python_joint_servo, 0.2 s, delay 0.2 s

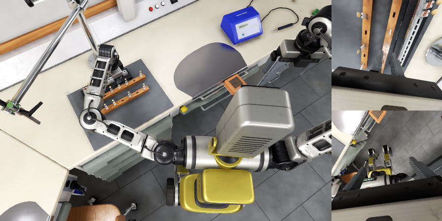R joints 169 28 -123 80 -27 115 -135, 295 -172 427, 0 0 -100, 0 -100 0, 110. L joints 113 72 -104 82 -85 100 -47, 434 475 112, 0 1 -100, 83 56 0, 20. Torso joints 353. Base. Camera -135 212 1033, 40 1 -92, 3 -100 0
right.servo_j([2.954, 0.483, -2.155, 1.392, -0.467, 2.013, -2.348])
right.gripper.move(0.110)
left.servo_j([1.981, 1.265, -1.809, 1.433, -1.477, 1.741, -0.817])
left.gripper.move(0.020)
torso.move(0.353)
base.move(0.000, 0.000, 0.000)

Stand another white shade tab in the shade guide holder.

right.servo_j([2.953, 0.482, -2.155, 1.391, -0.467, 2.013, -2.348])
left.servo_j([1.944, 1.277, -1.817, 1.444, -1.480, 1.695, -0.820])
